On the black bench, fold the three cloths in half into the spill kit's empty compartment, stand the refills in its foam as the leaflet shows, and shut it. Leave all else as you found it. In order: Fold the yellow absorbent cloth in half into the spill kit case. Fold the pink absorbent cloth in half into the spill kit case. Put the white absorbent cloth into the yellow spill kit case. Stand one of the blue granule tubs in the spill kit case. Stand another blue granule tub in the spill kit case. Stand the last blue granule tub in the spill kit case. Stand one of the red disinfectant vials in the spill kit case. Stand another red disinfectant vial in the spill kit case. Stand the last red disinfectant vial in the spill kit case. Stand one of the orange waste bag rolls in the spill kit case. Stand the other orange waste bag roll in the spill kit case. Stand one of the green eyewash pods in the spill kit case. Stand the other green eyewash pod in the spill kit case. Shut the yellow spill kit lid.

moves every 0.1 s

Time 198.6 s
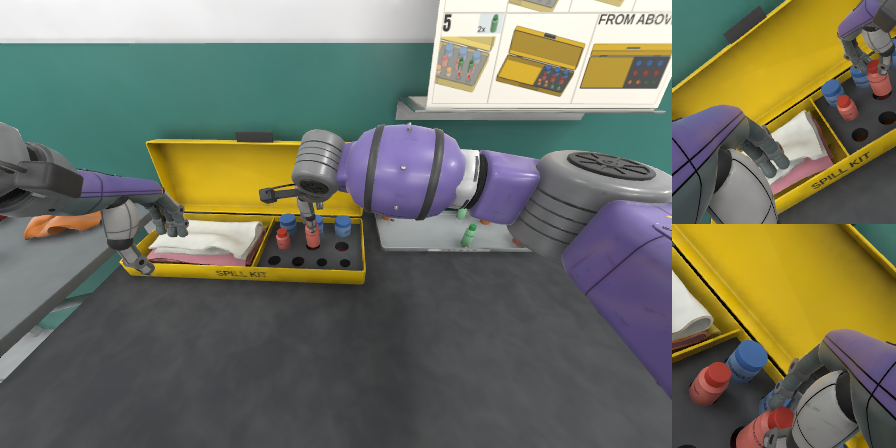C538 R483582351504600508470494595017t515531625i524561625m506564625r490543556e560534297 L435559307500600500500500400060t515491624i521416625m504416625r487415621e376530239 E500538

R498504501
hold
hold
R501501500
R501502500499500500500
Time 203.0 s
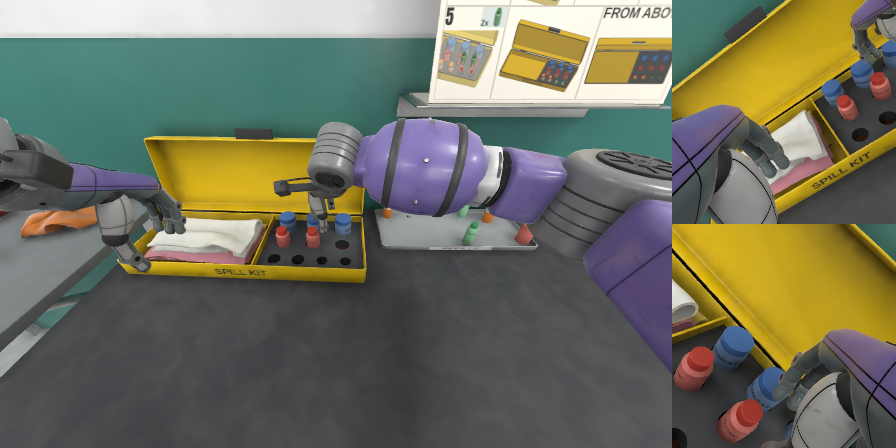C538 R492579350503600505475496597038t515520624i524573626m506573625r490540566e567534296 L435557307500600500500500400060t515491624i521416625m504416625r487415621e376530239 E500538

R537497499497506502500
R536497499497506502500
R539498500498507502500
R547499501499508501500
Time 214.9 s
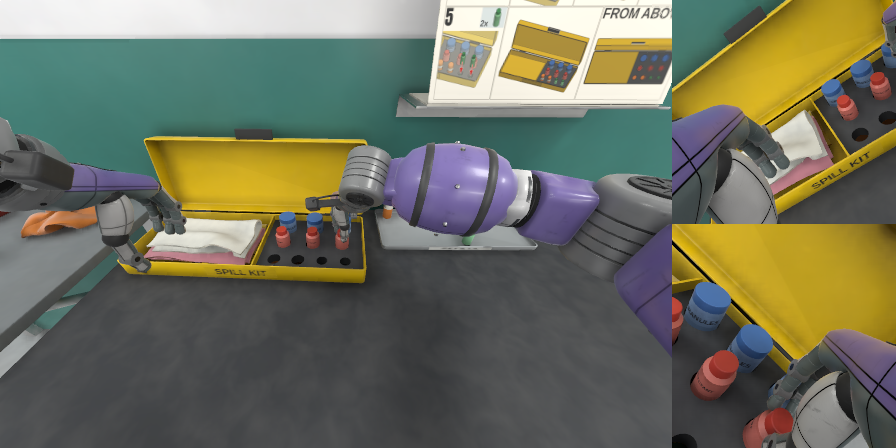C538 R502587350503600505480496598021t515526625i525562626m506563626r489544555e575539293 L435557307500600500500500400060t515491624i521416625m504416625r487415621e376530239 E500538

Rt500496500i499509500m500505500r500498504
Rt500499500i499507499r500499505
Rr500499505
Rt500501500r501499505
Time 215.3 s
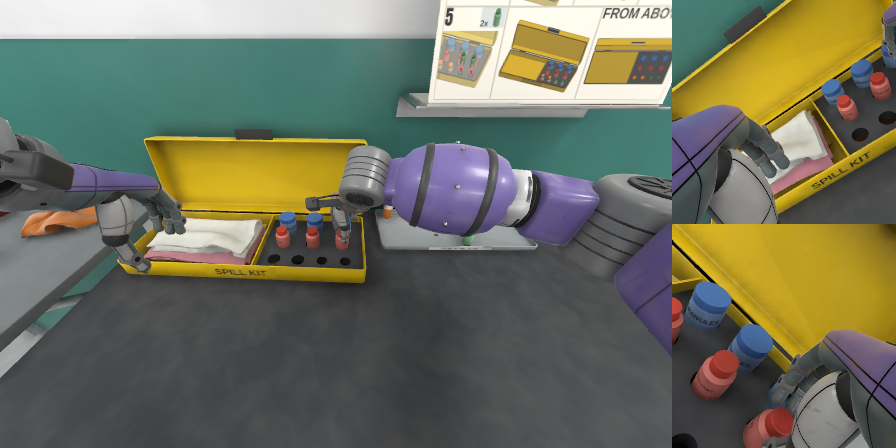C538 R502587350503600505480496598030t515524625i524569625m506568626r489542560e575539293 L435557307500600500500500400060t515491624i521416625m504416625r487415621e376530239 E500538

Rr501499505
Rr500499504
R501496499
R501490499r500499501
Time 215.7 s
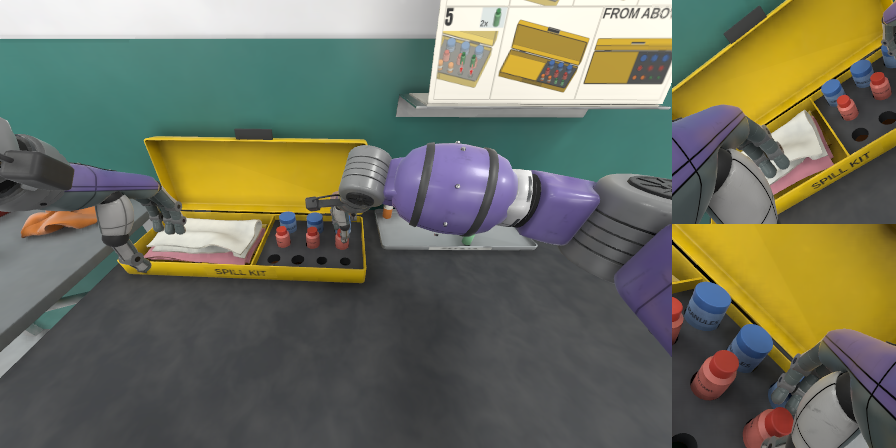C538 R502587350503600505480496598030t515524625i524569625m506568626r490541565e575538293 L435557307500600500500500400060t515491624i521416625m504416625r487415621e376530239 E500538

R500485500
R499483500
R500488500
R500494500
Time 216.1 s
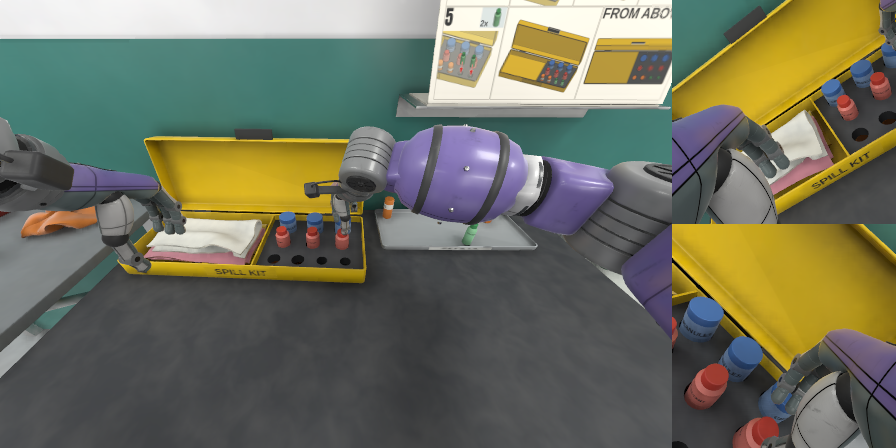C538 R502581350503600505480496598030t515524625i524569625m506568626r490540566e575535293 L435557307500600500500500400060t515491624i521416625m504416625r487415621e376530239 E500538

hold
hold
hold
R509499501500506503500t500496500i500505500m500506500
R518498502500512506500
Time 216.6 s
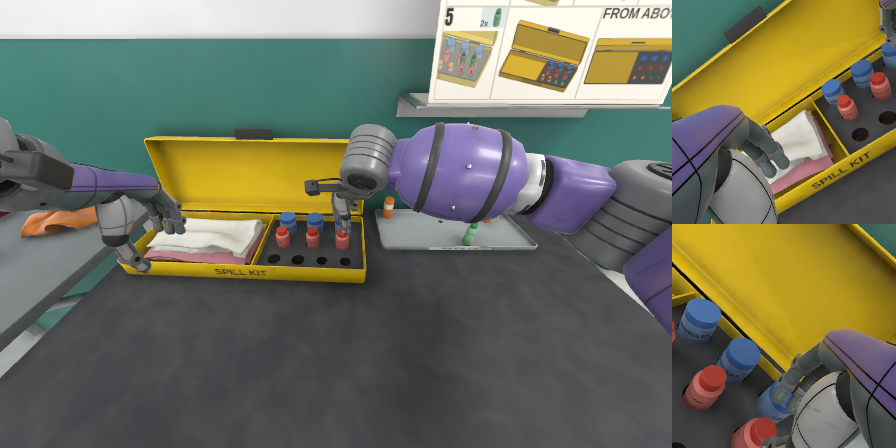C538 R503580350501600505484496599032t515523625i524570625m506570626r490540566e576535293 L435557307500600500500500400060t515491624i521416625m504416625r487415621e376530239 E500538

R523498502500515507500t500496500
R523499502500515507500i500501500
R522499502500515507500
R521499502500515507500
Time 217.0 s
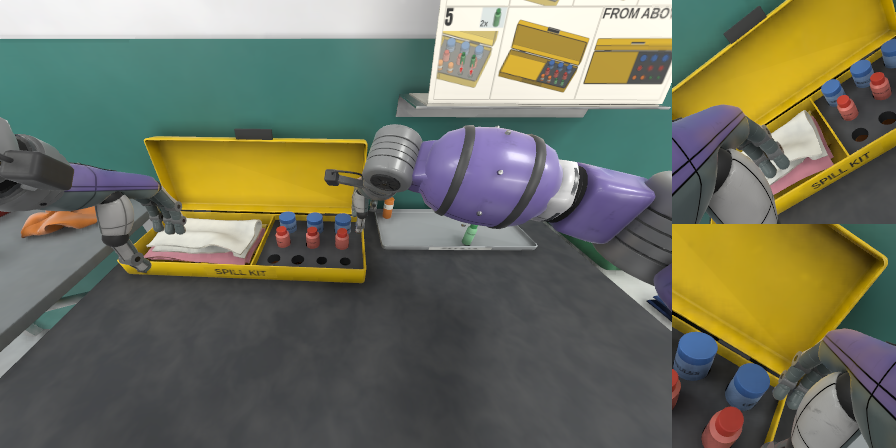C538 R513579351491599505506495600040t515520625i524574625m506574626r490540566e583537290 L435557307500600500500500400060t515491624i521416625m504416625r487415621e376530239 E500538

R521498502500514507500e513499493
R523498503500515507500
R522498502500515507500
R521499503500514506500
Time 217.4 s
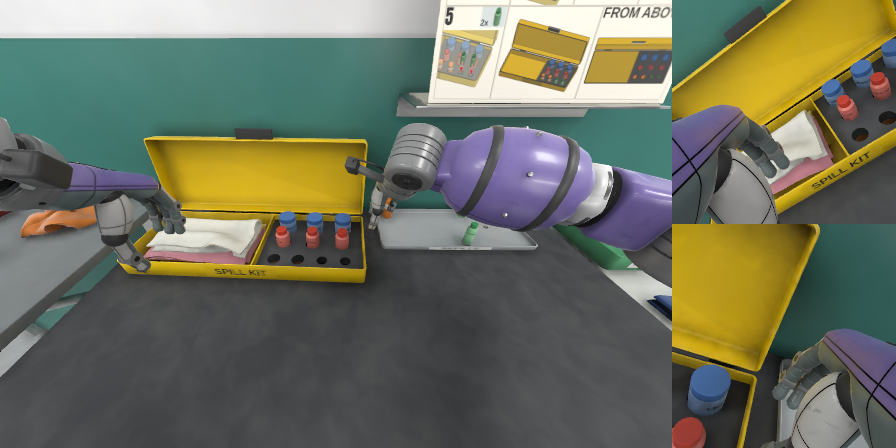C538 R520578352483598508526497597040t515520625i524574625m506574626r490540566e589537287 L435557307500600500500500400060t515491624i521416625m504416625r487415621e376530239 E500538

R520500508501514506500
R518502514502515506500
R517503516503516505500
R517503516504515505500
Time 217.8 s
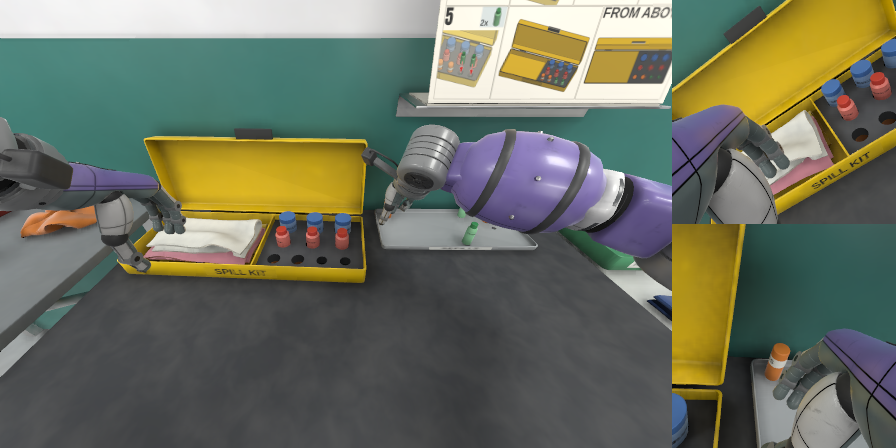C538 R529579358476596515549498587040t515520625i524574625m506574626r490540566e591539285 L435557307500600500500500400060t515491624i521416625m504416625r487415621e376530239 E500538

R517503516504515505500
R517503517504515505500
R516503517504515505500
R515503517504514505500
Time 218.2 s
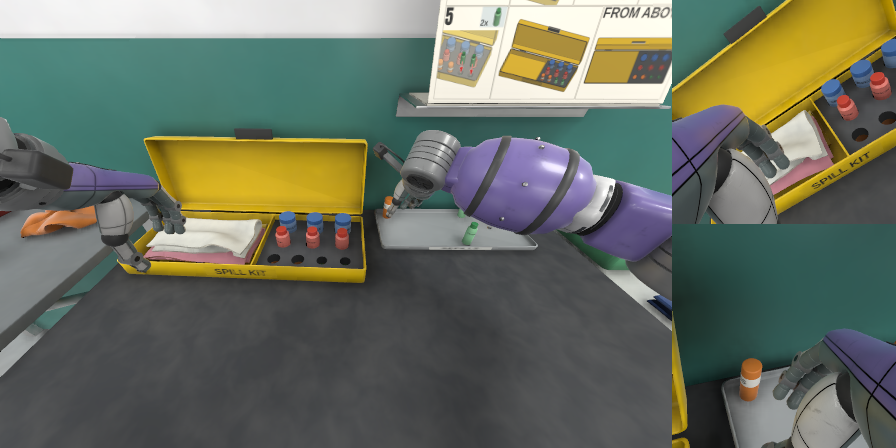C538 R537580365473593526567498574040t515520625i524574625m506574626r490540566e590541286 L435557307500600500500500400060t515491624i521416625m504416625r487415621e376530239 E500538

R509503518503511503500
R502504521502507502500
R498504523502506501500
R499504523502506501500
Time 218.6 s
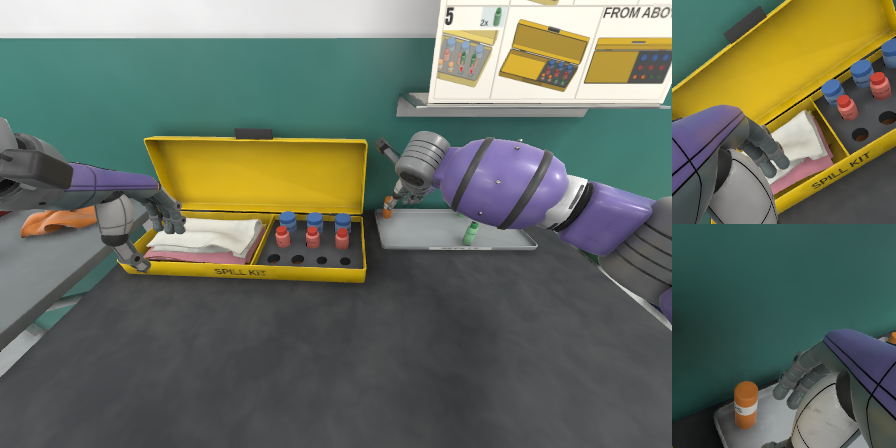C538 R538581375474591533576499564040t515520625i524574625m506574626r490540566e585542289 L435557307500600500500500400060t515491624i521416625m504416625r487415621e376530239 E500538

R499504522502505501500
R499504521502505501500
R499503517502503501500
R498502514
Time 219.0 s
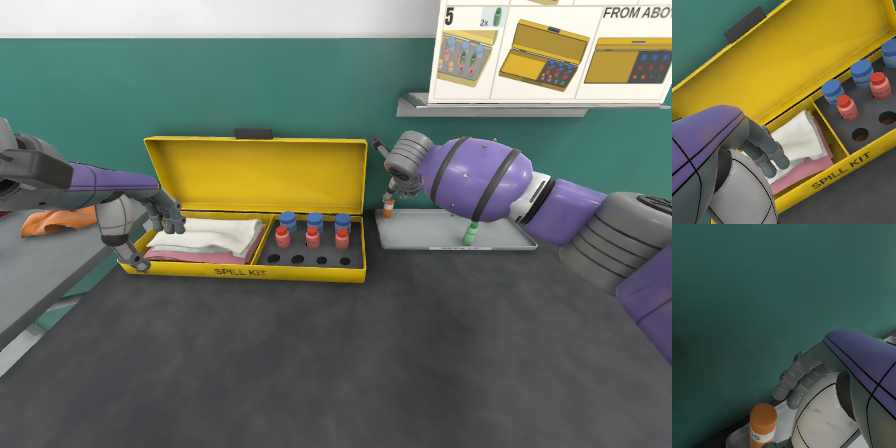C538 R538583383474589537580499559040t515520625i524574625m506574626r490540566e578543292 L435557307500600500500500400060t515491624i521416625m504416625r487415621e376530239 E500538

R499502511
R499502509
R499501505
hold
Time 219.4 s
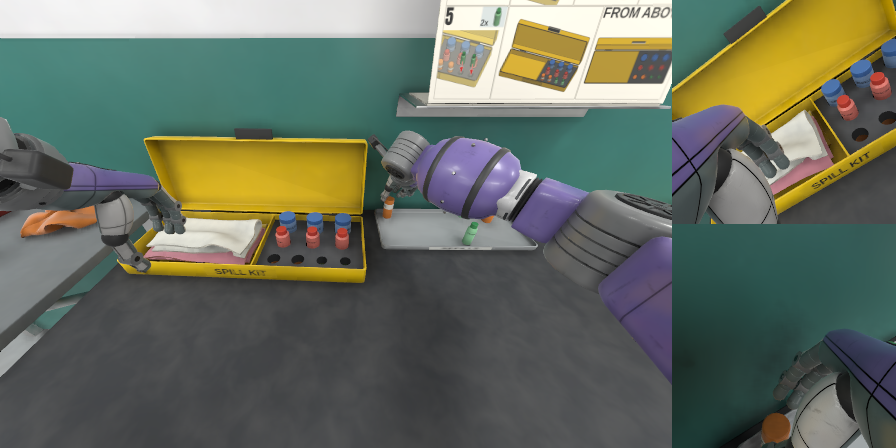C538 R537584387474589537580499559040t515520625i524574625m506574626r490540566e574543293 L435557307500600500500500400060t515491624i521416625m504416625r487415621e376530239 E500538

R500500501
hold
hold
R500504500
R500507500
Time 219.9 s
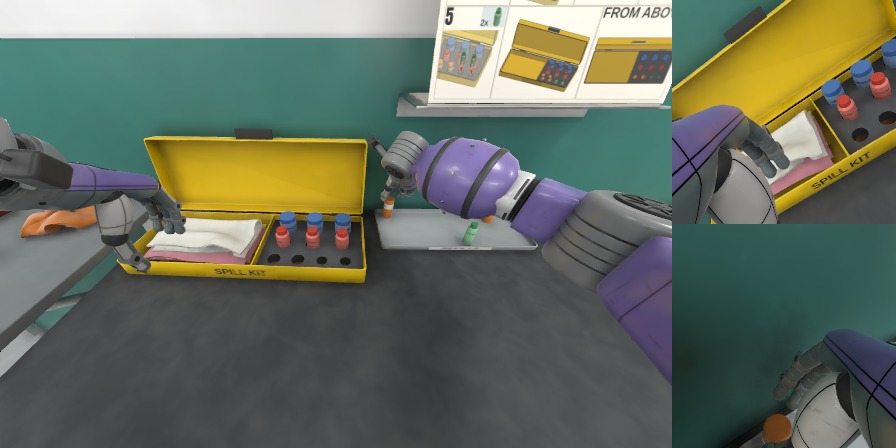C538 R537584388474589537580499559040t515520625i524574625m506574626r490540566e574544293 L435557307500600500500500400060t515491624i521416625m504416625r487415621e376530239 E500538

R500509501
R500509501
R500509501
R500508501
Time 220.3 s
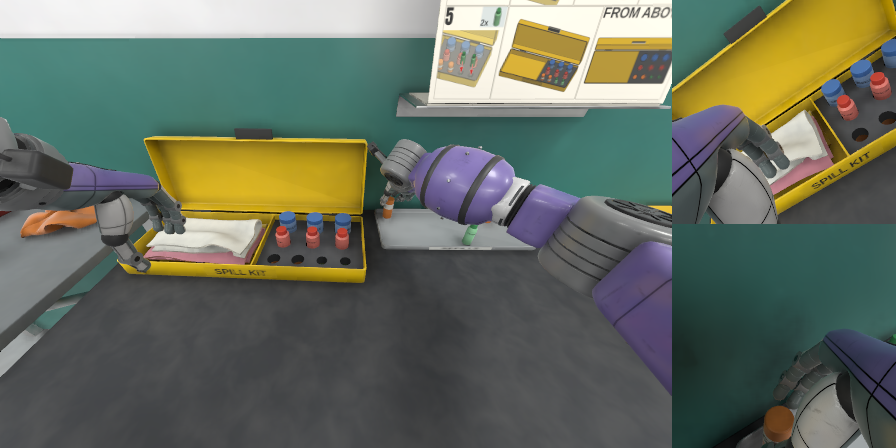C538 R537588388474589537580499559040t515520625i524574625m506574626r490540566e573545293 L435557307500600500500500400060t515491624i521416625m504416625r487415621e376530239 E500538

hold
R500502500
hold
hold
Rt500506500i500495500m500494500
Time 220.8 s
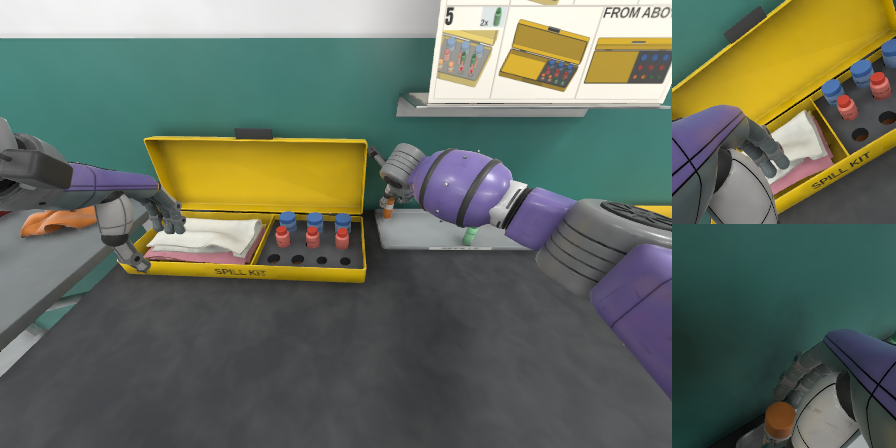C538 R537589388474589537580499559039t515520625i524574625m506574626r490540566e573546293 L435557307500600500500500400060t515491624i521416625m504416625r487415621e376530239 E500538

hold
Rt500506500i500495500m500494500
Rt500505500i500495500m500494500
Rt500505500i500495500m500494500
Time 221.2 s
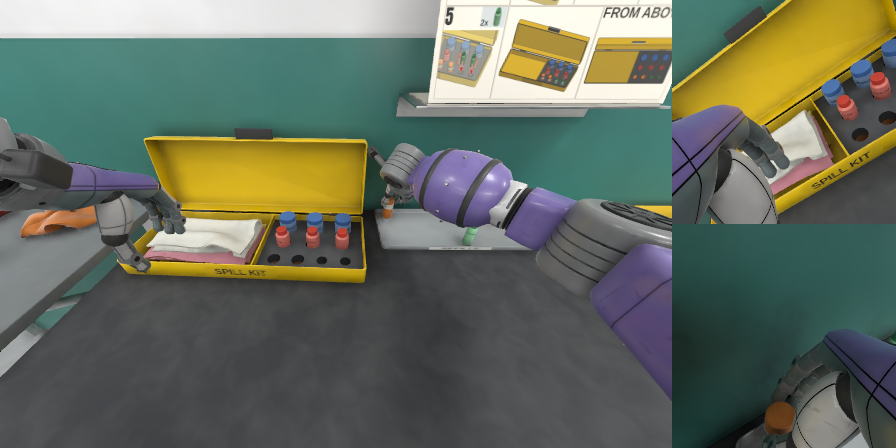C538 R537589388474589537580499559024t515527625i524567625m506566626r490540566e573546293 L435557307500600500500500400060t515491624i521416625m504416625r487415621e376530239 E500538

Rt500505500i500495500m500494500
Rt500500499i500495500m500499499
Rt500504499i500499500m500497499
R500500500t501509498i499498499m500495498r500500499
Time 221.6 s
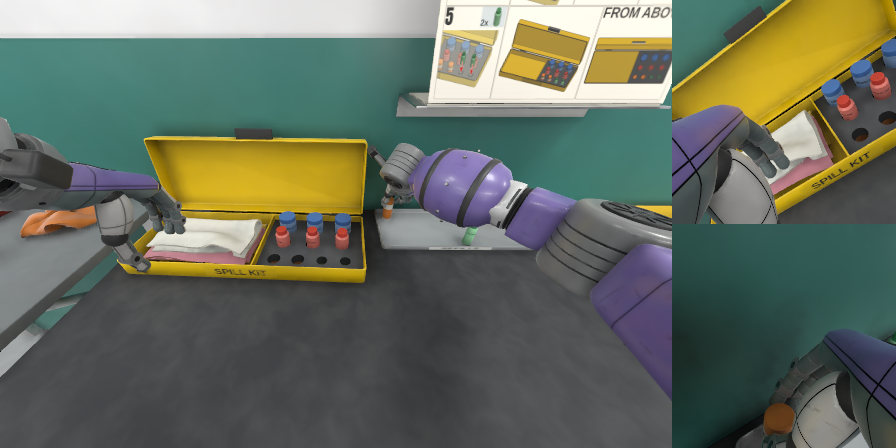C538 R537589388474589537580499559023t515527625i524564626m506564626r490540566e573546293 L435557307500600500500500400060t515491624i521416625m504416625r487415621e376530239 E500538

Rt501514497i499496499m500493498r500500497
hold
Ri499495498r500500497
Rr500500497
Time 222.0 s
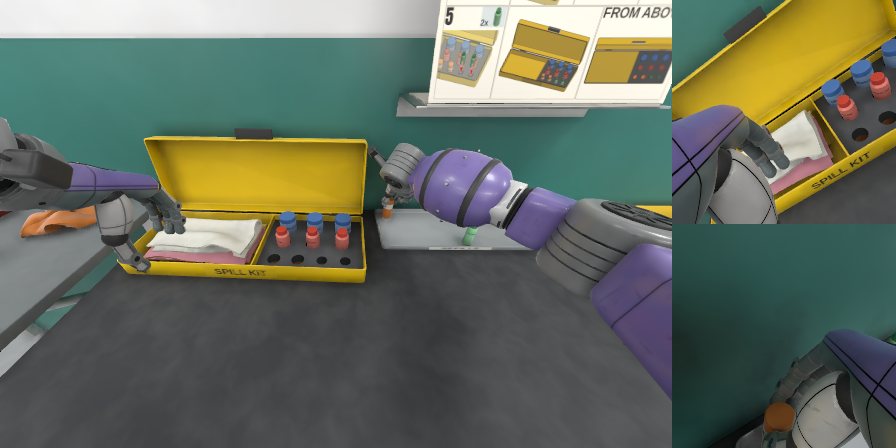C538 R537589388474589537580499559021t515528625i524564625m507564626r490540562e573546293 L435557307500600500500500400060t515491624i521416625m504416625r487415621e376530239 E500538

hold
Rr500500497
hold
Rr500501497
R500498500
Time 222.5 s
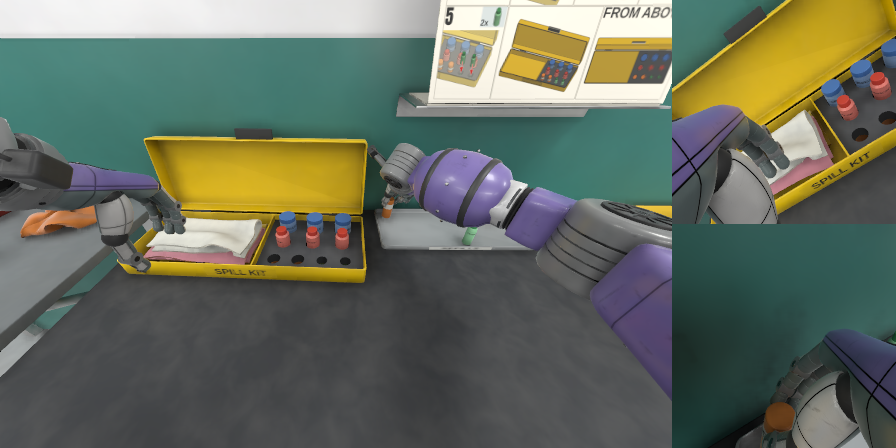C538 R537589388474589537580499559021t515528625i524564625m507564626r490540558e573546293 L435557307500600500500500400060t515491624i521416625m504416625r487415621e376530239 E500538

R500493499
R501490498r500501499
R501489498
R501490493500499500500
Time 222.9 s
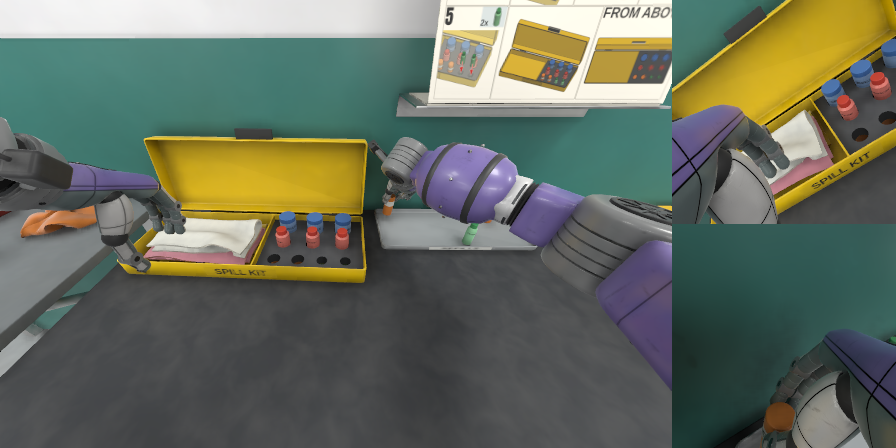C538 R538586387474589537580499559021t515528625i524564625m507564626r490542557e574544293 L435557307500600500500500400060t515491624i521416625m504416625r487415621e376530239 E500538

R502492483499497499500r500501499
R503494476498495498500
R503495474498493498500
R502495473498493499500
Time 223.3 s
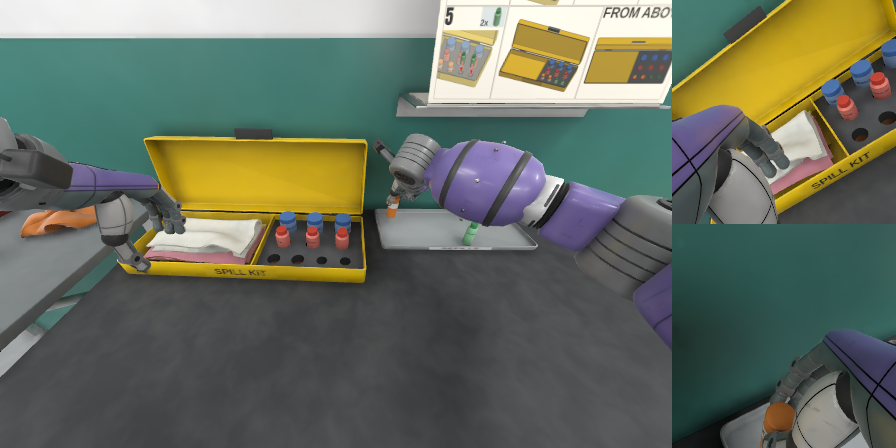C538 R539583378474590534576498565021t515528625i524564625m507564626r490543556e583543290 L435557307500600500500500400060t515491624i521416625m504416625r487415621e376530239 E500538

R502495474498494499500
R502494474498493499500
R502494474498493498500
R499494472498491499500
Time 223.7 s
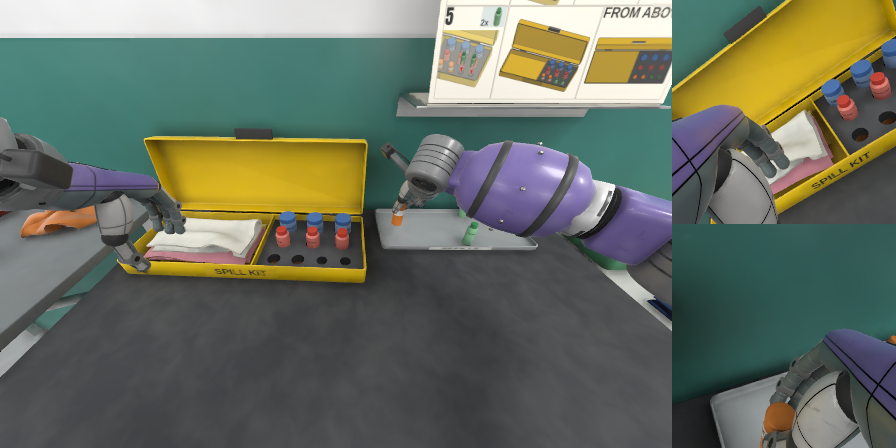C538 R540580367473592529569498572021t515528625i524564625m507564626r490543556e592542284 L435557307500600500500500400060t515491624i521416625m504416625r487415621e376530239 E500538

R494494470499488500500
R490494468499485500500
R489494468499484500500
R489493469499484500500
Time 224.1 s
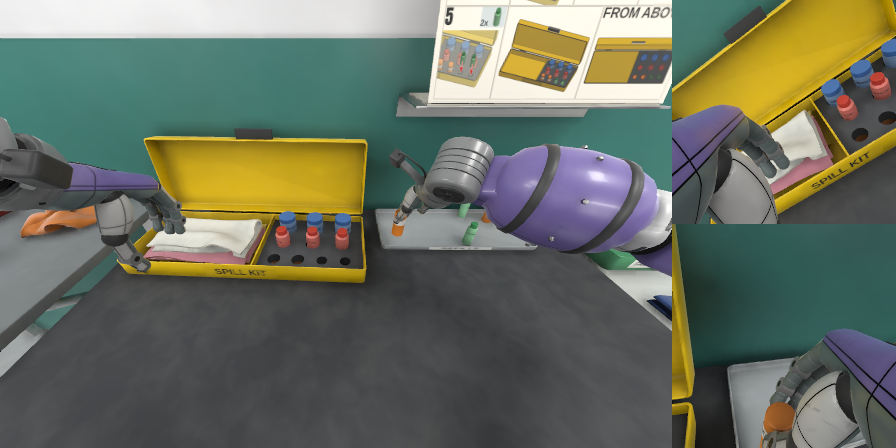C538 R536578353468592523554498584021t515528625i524564625m507564626r490543556e600541278 L435557307500600500500500400060t515491624i521416625m504416625r487415621e376530239 E500538

R488493468500484500500
R484494474500485500500
R477497483499484500500
R471499490499484500500e495495506
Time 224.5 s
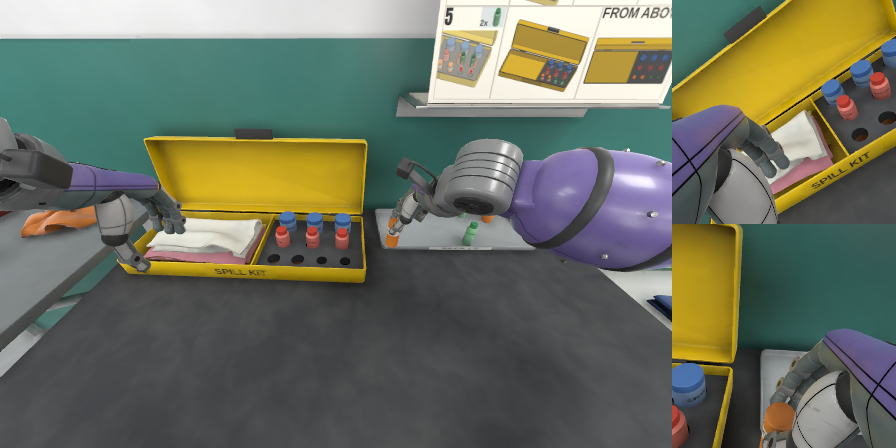C538 R529575342464592515533498594021t515528625i524564625m507564626r490543556e604540275 L435557307500600500500500400060t515491624i521416625m504416625r487415621e376530239 E500538

R468499492500484500500e493497508
R470499492500485501500e490500509
R469500492499484501500
R468500494500485500500
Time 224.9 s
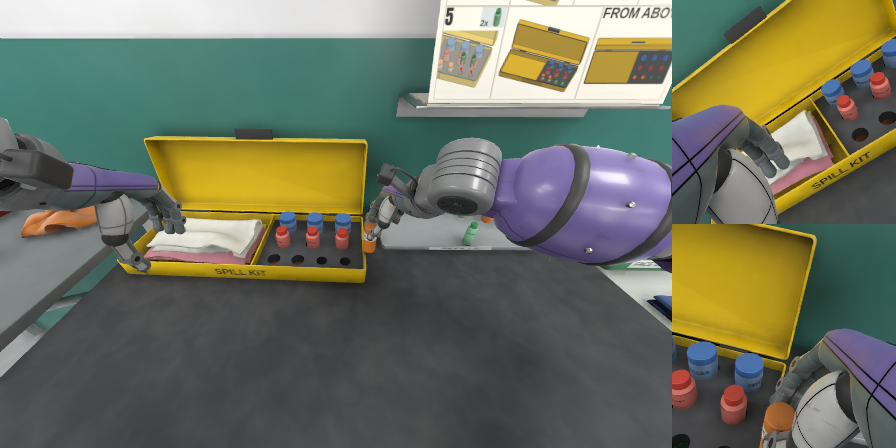C538 R516575338461592505510498599021t515528625i524564625m507564626r490543556e600540278 L435557307500600500500500400060t515491624i521416625m504416625r487415621e376530239 E500538

R464499497500486500500
R463499500500487500500
R463500501500486501500t500512497i500496499m499493497
R463500501500486501500
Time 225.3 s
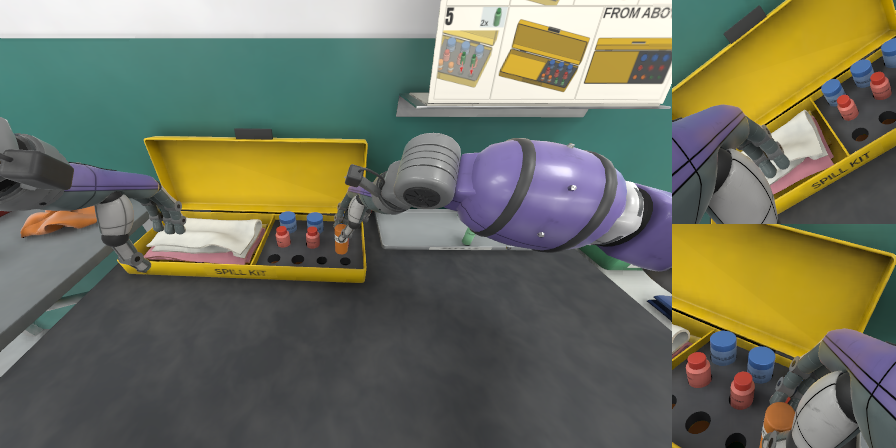C538 R500575337461592497489498599021t515528625i524564625m506564626r490543556e591540285 L435557307500600500500500400060t515491624i521416625m504416625r487415621e376530239 E500538

R462500500500487500500
R462500500500487500500
R463500500500487500500
R463501502500488500500e472498513
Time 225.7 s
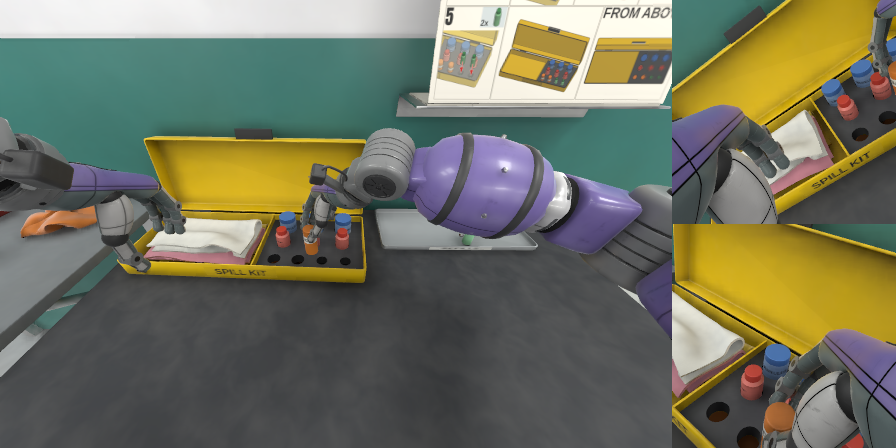C538 R486575336462592490472499596021t515528625i524564625m506564626r490543556e580541291 L435557307500600500500500400060t515491624i521416625m504416625r487415621e376530239 E500538

R463502503500490501500e470499512
R463504504500492501500e470502510
R463505504501492501500e469501509
R470507504501494500500e472503507
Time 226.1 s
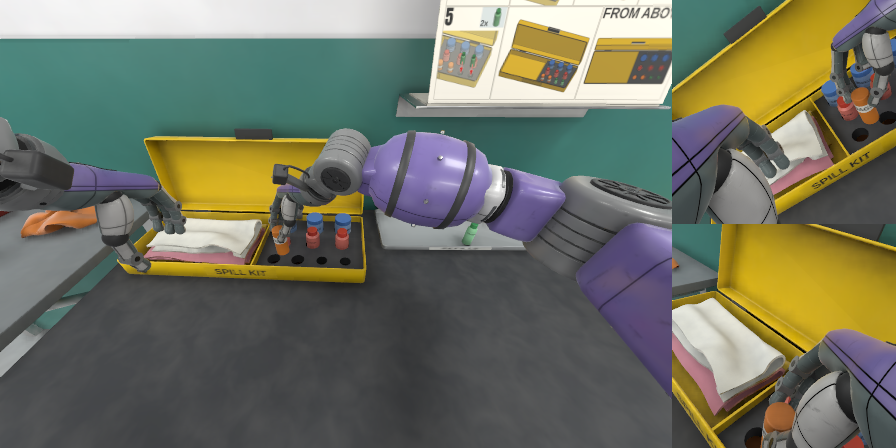C538 R469577337464592484458499591021t515528625i524564625m506564626r490543556e566541296 L435557307500600500500500400060t515491624i521416625m504416625r487415621e376530239 E500538

R485509503
R495511501
R498512501
R498509501
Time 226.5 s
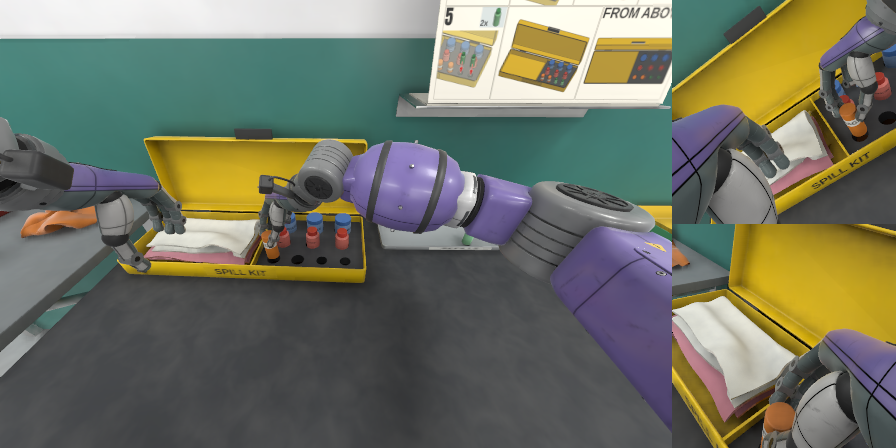C538 R463581338465592483454498589021t515528625i524564625m506564626r490543556e561543297 L435557307500600500500500400060t515491624i521416625m504416625r487415621e376530239 E500538

hold
R499501500
hold
hold
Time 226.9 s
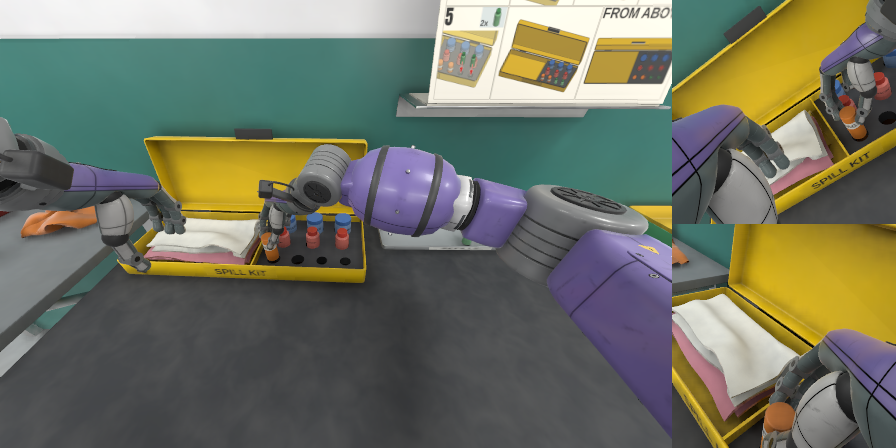C538 R463583338465592484454498589021t515528625i524564625m506564626r490543556e561544297 L435557307500600500500500400060t515491624i521416625m504416625r487415621e376530239 E500538

R501502500499500502500
R502504500498500503500
R502504501
R501503501
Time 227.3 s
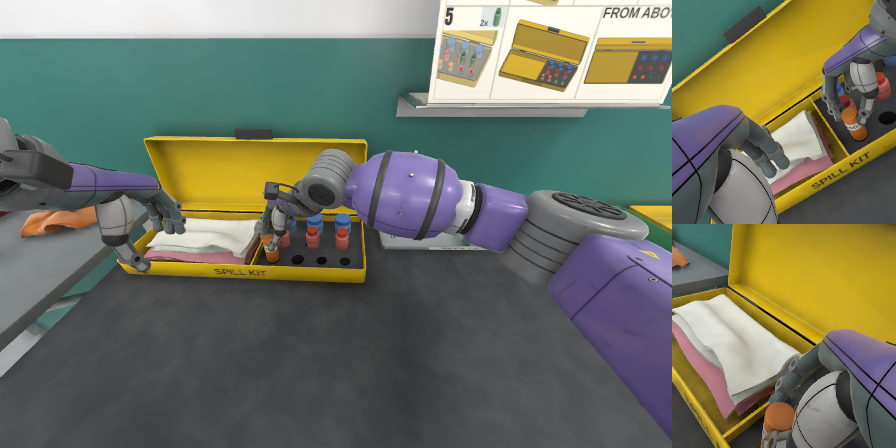C538 R463584339462591482455499589021t515528625i524564625m506564626r490543556e562545296 L435557307500600500500500400060t515491624i521416625m504416625r487415621e376530239 E500538

R500504500
R500504500
R500505500
R500506500
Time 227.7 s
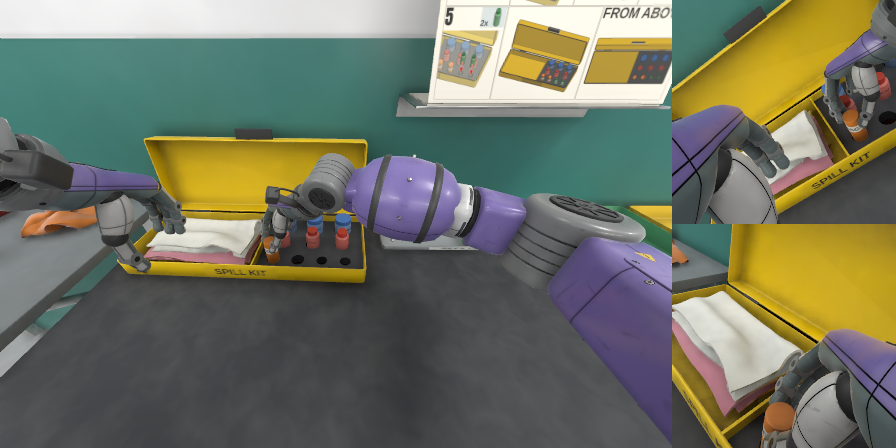C538 R463586339462591482455499589021t515528625i524564625m506564626r490543556e562546296 L435557307500600500500500400060t515491624i521416625m504416625r487415621e376530239 E500538

R500507500
R500506500
hold
hold
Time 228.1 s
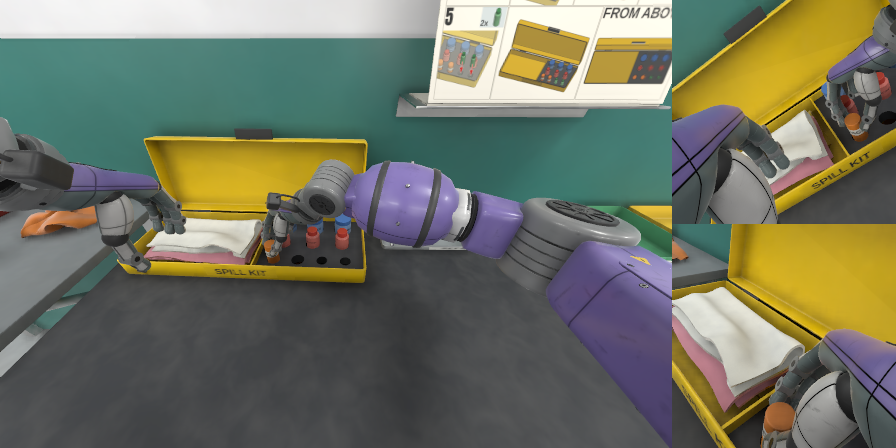C538 R463588339462591482455499589021t515528625i524564625m506564626r490543556e562547296 L435557307500600500500500400060t515491624i521416625m504416625r487415621e376530239 E500538

R500500500
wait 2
R500502500
R500503500
R500504500t499512497
R500504500
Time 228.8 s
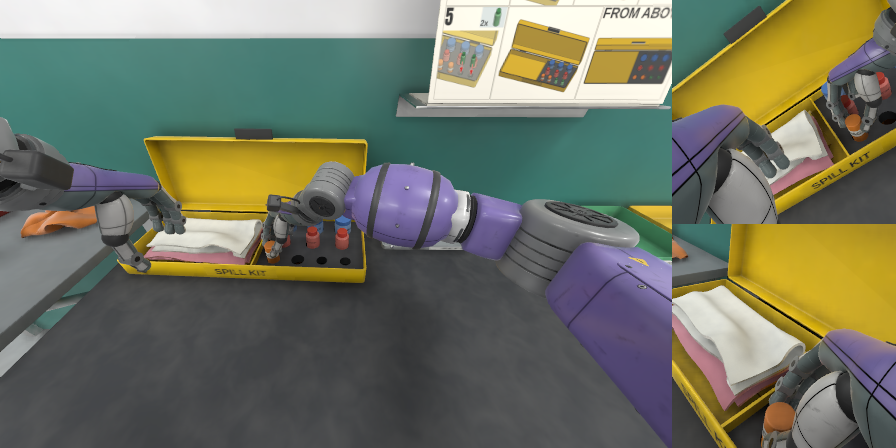C538 R463589339462591482455499589021t515528625i524564625m506564626r490543556e562548296 L435557307500600500500500400060t515491624i521416625m504416625r487415621e376530239 E500538

hold
hold
hold
Rt500506499i500498500m500497499
Rt501500500i500499500m500499500
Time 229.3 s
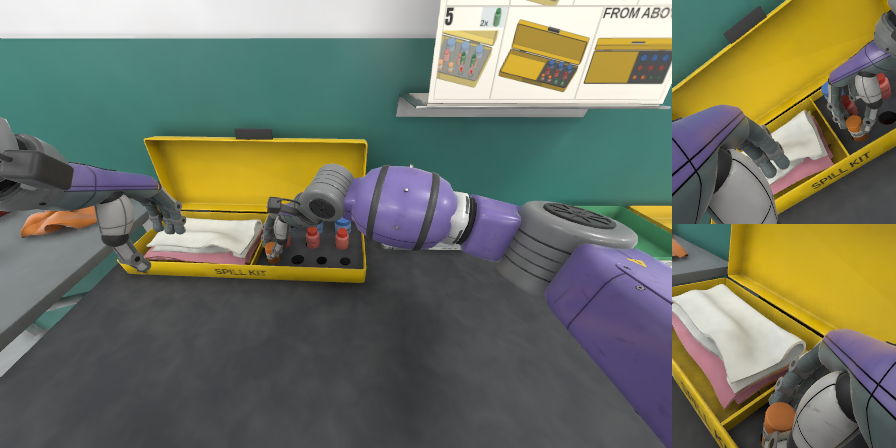C538 R463590339462591482455499589022t514528625i524564625m506564626r490543556e562548296 L435557307500600500500500400060t515491624i521416625m504416625r487415621e376530239 E500538

R500500499t500499500i500501500m500501500
Rt500499500i500502500m500502500
Rt500498500i500503500m500502500
Rt500497500i500503500m500503500
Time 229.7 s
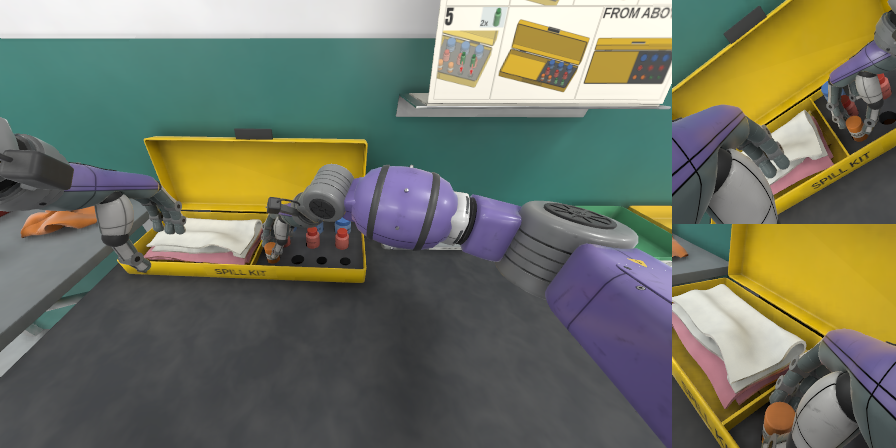C538 R463590338462591482455499589026t514526625i524567625m506567626r490543556e562548296 L435557307500600500500500400060t515491624i521416625m504416625r487415621e376530239 E500538

Rt500497500i500503500m500504500r500499504
Rm500503499r500497506
Rr500497507
Ri499501500r500499506
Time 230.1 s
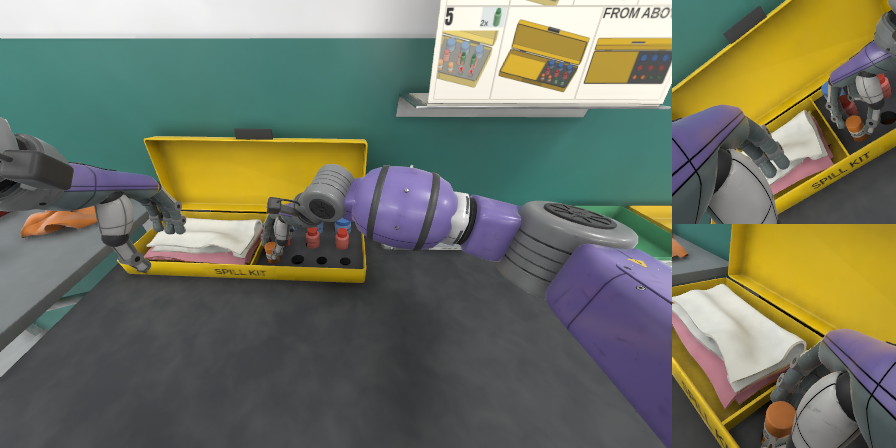C538 R463590338462591482455499589031t514523625i524569625m506570625r490540563e562548296 L435557307500600500500500400060t515491624i521416625m504416625r487415621e376530239 E500538

hold
hold
R500498500t501500499r500500501
R501492500
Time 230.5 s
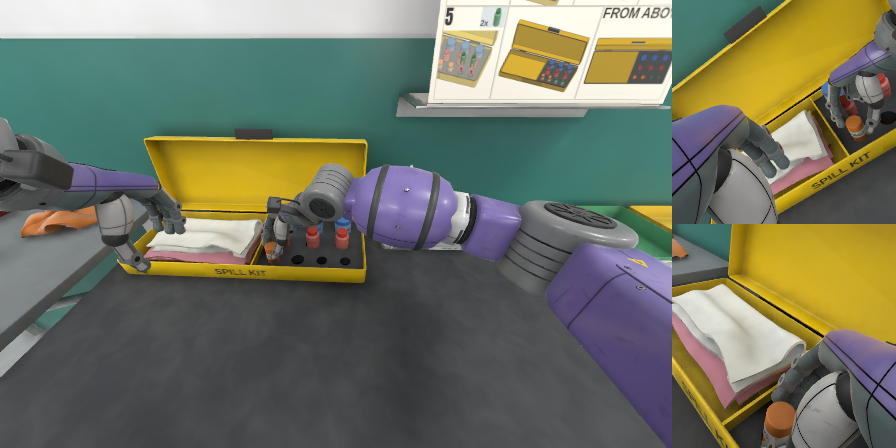C538 R463589338462591482455499589032t515524624i523570625m506570625r490540565e562548296 L435557307500600500500500400060t515491624i521416625m504416625r487415621e376530239 E500538

R501488500
R500487500
R499487500
R499487500
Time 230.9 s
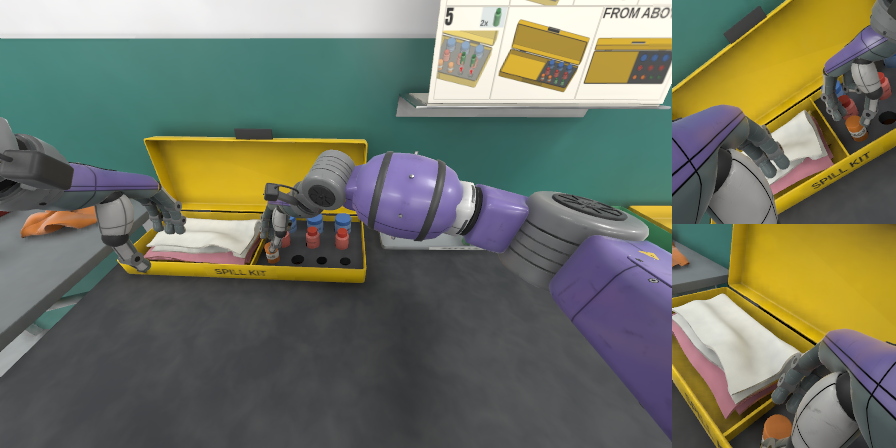C538 R463583338462591482455499589032t515523624i523570625m506570625r490540566e562545296 L435557307500600500500500400060t515491624i521416625m504416625r487415621e376530239 E500538

R500490500
hold
hold
hold
